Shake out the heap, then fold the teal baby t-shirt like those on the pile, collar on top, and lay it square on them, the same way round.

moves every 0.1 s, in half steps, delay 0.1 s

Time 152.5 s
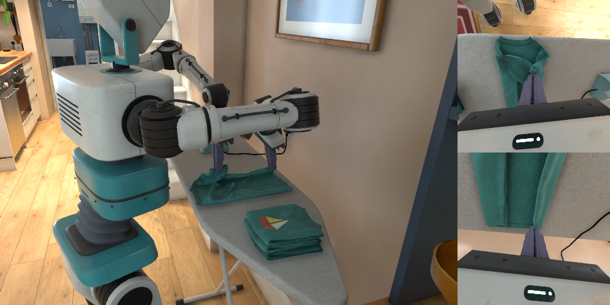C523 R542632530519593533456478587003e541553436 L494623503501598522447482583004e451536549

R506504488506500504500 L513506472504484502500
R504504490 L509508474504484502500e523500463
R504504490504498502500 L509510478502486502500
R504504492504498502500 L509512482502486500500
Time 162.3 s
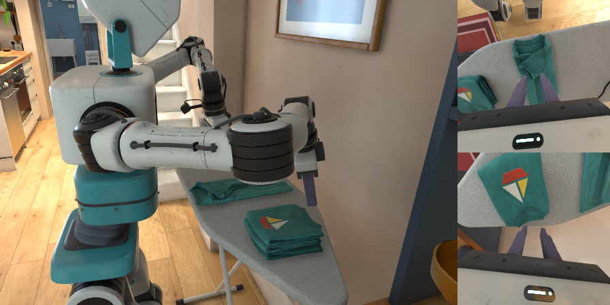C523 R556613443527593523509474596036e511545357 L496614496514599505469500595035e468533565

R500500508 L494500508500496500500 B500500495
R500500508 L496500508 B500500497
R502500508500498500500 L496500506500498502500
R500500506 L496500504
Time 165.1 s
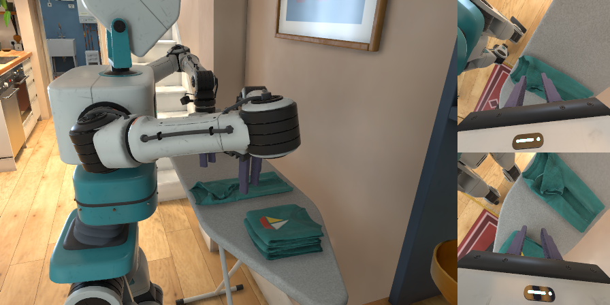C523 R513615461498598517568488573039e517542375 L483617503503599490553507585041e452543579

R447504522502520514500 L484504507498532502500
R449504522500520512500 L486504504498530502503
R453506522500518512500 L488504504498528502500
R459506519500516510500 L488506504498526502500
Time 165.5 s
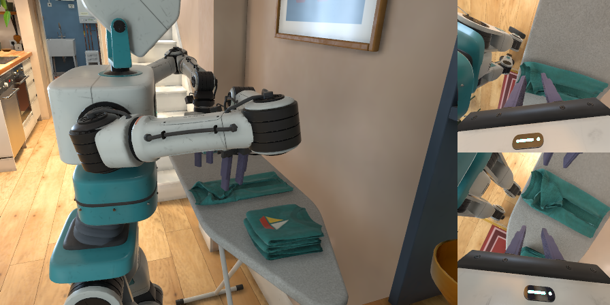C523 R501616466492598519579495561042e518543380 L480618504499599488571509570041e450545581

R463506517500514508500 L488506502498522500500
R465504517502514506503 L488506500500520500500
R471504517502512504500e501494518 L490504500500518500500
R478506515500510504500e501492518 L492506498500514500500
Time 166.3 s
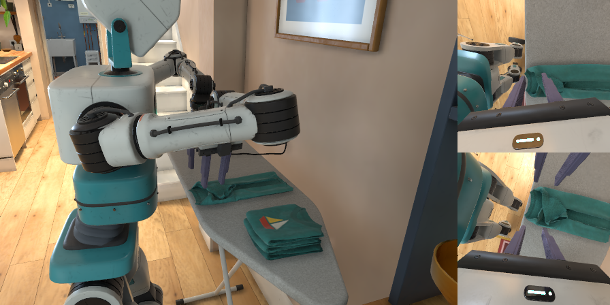C523 R488620473489597521589500546045e519542389 L475621504496599488587510548044e449547581

R486522510500506500500 L494522496500508498500
R486524510500506500500 L494522496500508498500
R488524510 L492522496500508500500
R488524508500504500500 L494520496502506498500
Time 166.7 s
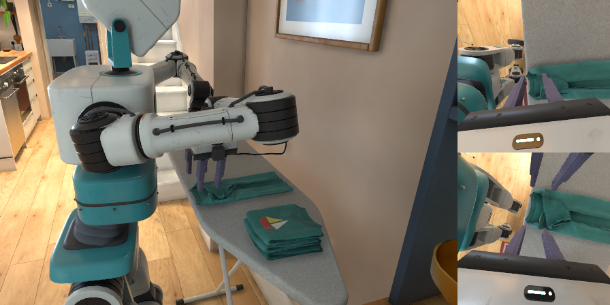C523 R485625475490597522591500542045e519544393 L474626503496599488590509542044e451548581

R490522506 L494518496502504498500
R492518506502504500500 L494516496500504498500
R496514504 L496512498500504500500
R496510502 L498508500
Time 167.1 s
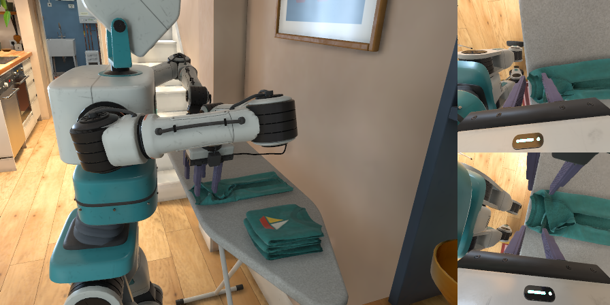C523 R484629477490597522592500540045e519546395 L473630503496599489592508539044e452550580

hold
hold
L500500500
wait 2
R500502500 L500502500
R500504500 L500504500
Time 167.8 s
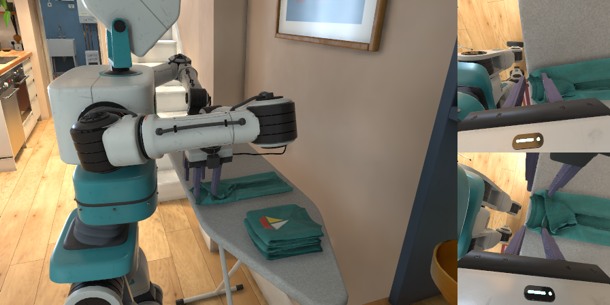C523 R483631477490597523592500540045e519547395 L473631503496599489592508539044e452550580

R500508498 L500506500
R498510498500500500503 L500510500
R498512500 L500512500
R498512500 L500514500
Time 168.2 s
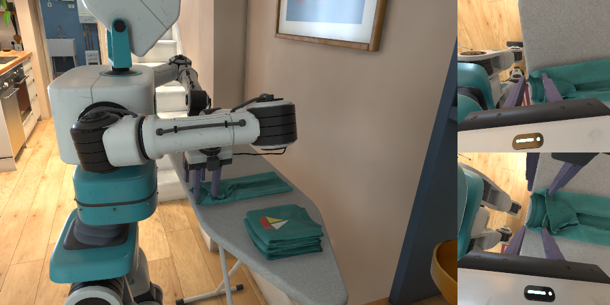C523 R483633477490597523592500540045e520548396 L473632503496599489592508539044e453551580

R500514498 L498514500
R498514498 L498514500
R498512498 L500512500
R498510500 L500510500
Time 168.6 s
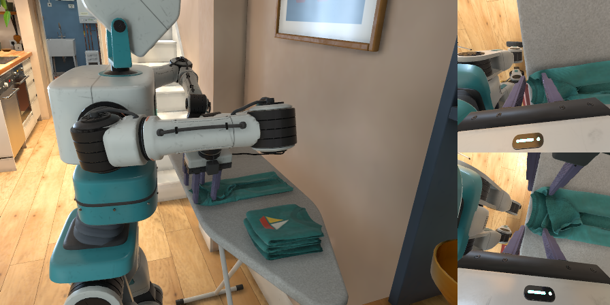C523 R483635477490597522592500540048e520550396 L472635503496599489592508539044e453553580

R498508500 L500508500
R500506500 L500506500
hold
hold
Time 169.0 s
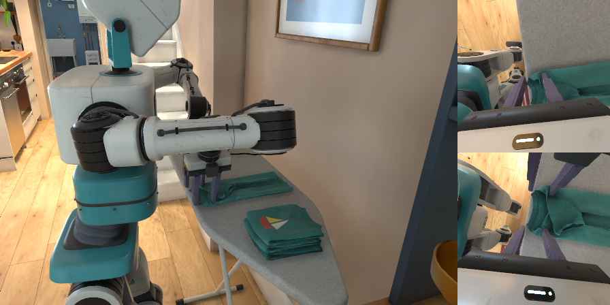C523 R483637477490597523592500540048e520550396 L472637503496599489592508539044e453554580

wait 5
R500502500
R500504500 L500504500
R498508500 L500508500
R498510500 L500510500
R500508500 L500508500
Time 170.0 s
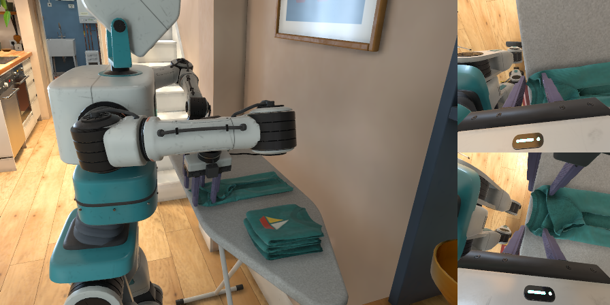C523 R482638477490597523592500540048e520551396 L472638503496599489592508539044e454554580

R500508500 L500508498
R498508500 L500508498
hold
R500502500
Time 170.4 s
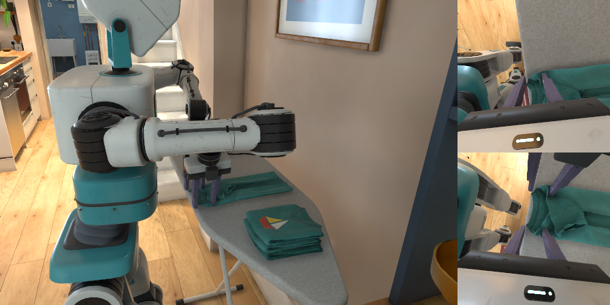C523 R482639477491597523592500540048e520552397 L472639503496599489592508539044e454555580

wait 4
R500504502
hold
hold
hold
R500504500 L500504500
hold
R500506502
R500506502498500502496 L500502500500500500495
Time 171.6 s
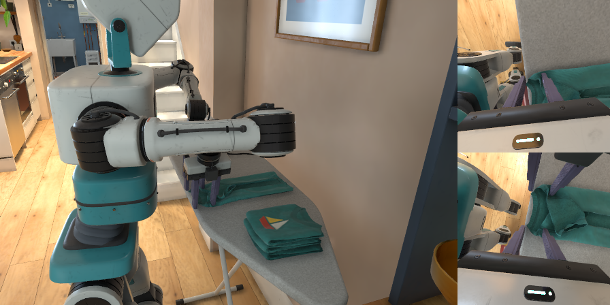C523 R482640477491597523592499540047e520552397 L472639503496599489592507539044e454555580

hold
R502504502500500500491 L502504500498502500490
R504504502 L502504500
R502506502500500502493 L502502502500500502495
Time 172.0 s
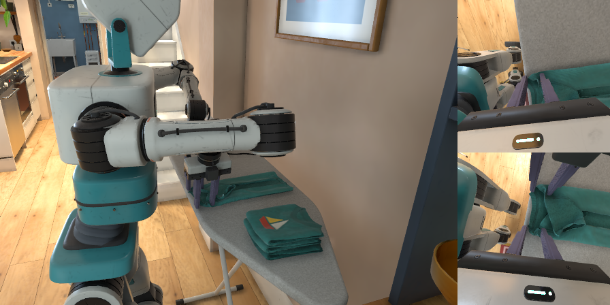C523 R483640477491597523592499539032e520552397 L473639503497599489592507538029e454555580

R502506502 L504504502
R502504502498500502495 L502504500500500500495
R504506502 L504504502
R502506502500500502494 L502502502498500502495
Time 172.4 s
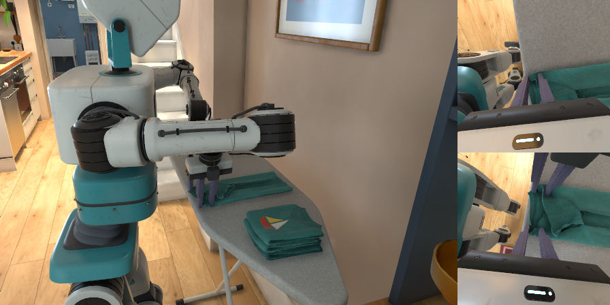C523 R484640477491597522592500539027e520552397 L473640503497599489592507538024e454555580

R504506502 L504504502
R502506502500500502495 L502504502500500500495
L502504502500500500500
R502506500498500500494 L502504502500500502495
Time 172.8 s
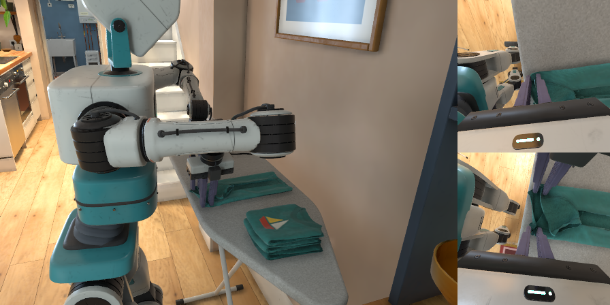C523 R485640478491597523592499539011e520553397 L474640503497599489592507539009e454555580

R504506502
R502506502500500502497 L502504502500500500497
R504508502 L504504502
R504506502 L504504502
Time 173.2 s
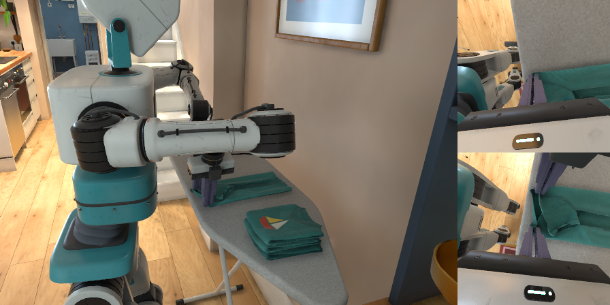C523 R485640478490597523592500539007e520553397 L474640503496599489592508539003e454555580

R504506502498500500495
R506506502 L506504502
R504506502
hold
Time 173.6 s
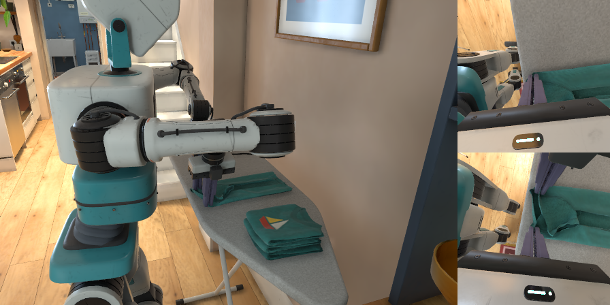C523 R485640478490597522592500540004e520553397 L475640503496599489592508539003e454555580

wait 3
R502504502 L502500502
R502500502 L502496502
R502492500 L502490502
R500482500 L500482500
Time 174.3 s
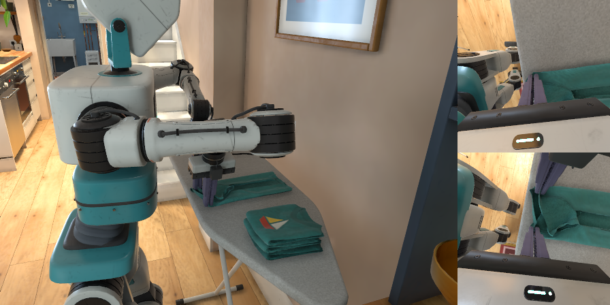C523 R485639478490597522592500540003e520552397 L475639504496599489592508539003e453555580

R498476498500500502500 L498474500
R496472498 L496472500500500502500
R496470498 L498472500
R498472498500500502500 L498472498
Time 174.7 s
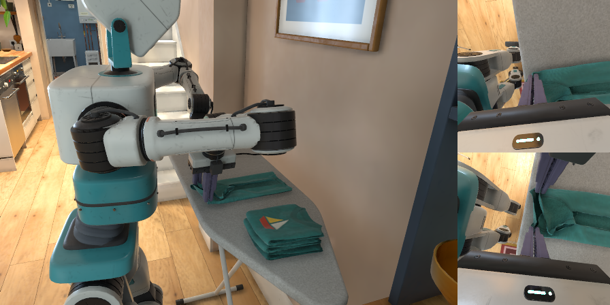C523 R485633478490597522592501540003e520549396 L475633504496599489592508539003e452552581

R498472500 L498472498
R500474500 L498474500
R500476500 L500476500
R500478500498500502500 L502478500
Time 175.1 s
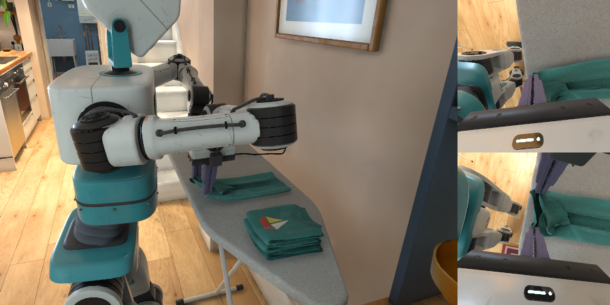C523 R485628478489597522592501540003e519546395 L474627503496599489592508539003e451549581

R500478500 L502476500
R500476500 L502474500498500500500
R502474500 L500476502
R502474502498500502500 L500476502
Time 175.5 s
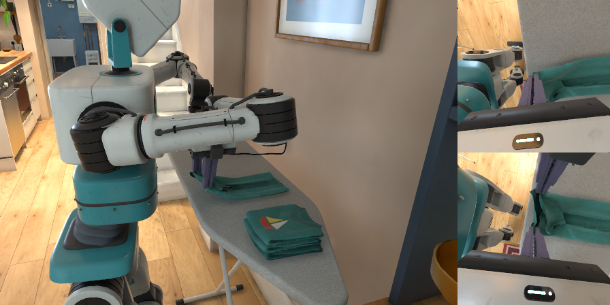C523 R485622478488597521592502540003e519544394 L475622503496599488592508539003e450547581

R502474502 L502474500
R502476500 L504474500
R502476500498500500500 L502478502
R502478500 L502478502498500500500
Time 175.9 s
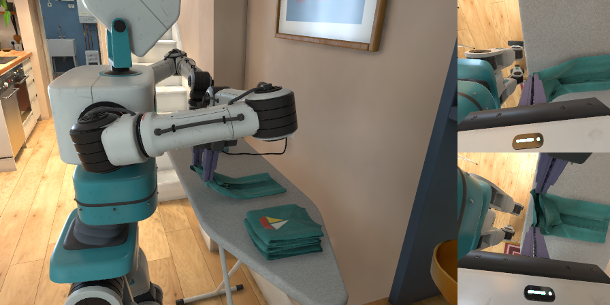C523 R485617478487597521592504540003e519541394 L475616504496599488592509539003e449545581

R502480502498500502500 L502480500e492486500
R502482502 L502482500
R502484500 L502484500
R502488500 L502488500
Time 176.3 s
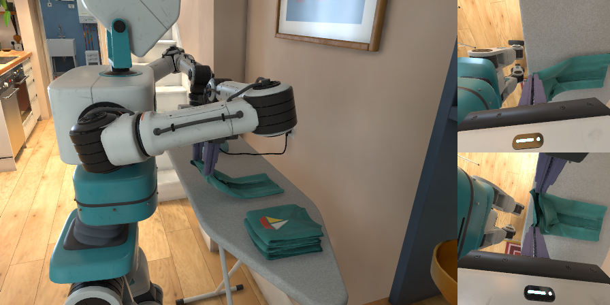C523 R486612478487597519592505540003e518540394 L475611504496599487592509539003e448543581

R502492500 L500492502
R500494500 L502496502
L502498500
hold
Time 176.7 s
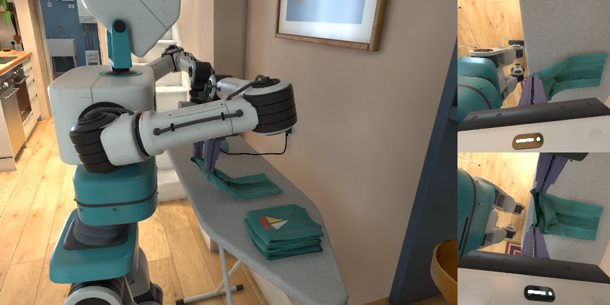C523 R486610478487597519592505540003e518539394 L476610504496599487592509539003e448542581

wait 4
R500498500 L500498500
R500494500 L500494500
R502488502498498502500 L500488500
R502484502 L500486500
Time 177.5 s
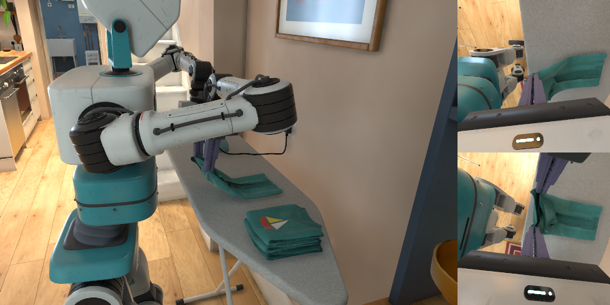C523 R486610478486597519592505540003e518539394 L476609504496599487592509539003e448542581

R502484502e496484500 L502484502
R500482500e496486498 L502482502500502498500
R502482500e498492500 L500484500
R502484502498500502500 L500486500
